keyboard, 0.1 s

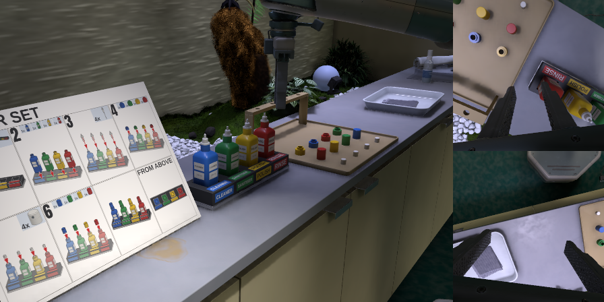R 665 149 1607, 0 100 0, -86 0 -52, 128. L 139 290 1248, 0 100 0, -2 0 -100, 44. Base. Camera 458, 0 32 95, 100 -1 0

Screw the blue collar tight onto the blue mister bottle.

L> d9 f9 w9 q10
